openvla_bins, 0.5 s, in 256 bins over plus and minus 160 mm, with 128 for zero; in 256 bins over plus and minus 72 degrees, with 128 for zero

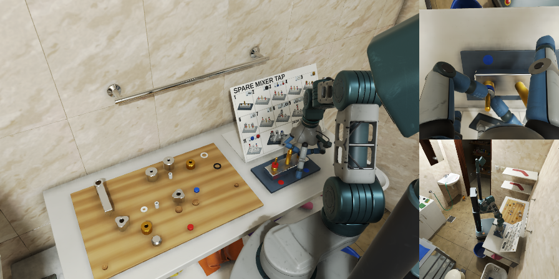R 347 61 1228, -2 75 67, -96 -19 19, 13, tips 0 -16 127, 112 0 148, 0 16 127, -102 0 154. Base. Camera 916, 2 -74 -67

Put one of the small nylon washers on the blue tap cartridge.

128 128 128 128 128 128 17 128 128 128 128 128 128 128 129 130 128 128 128 128 128 128
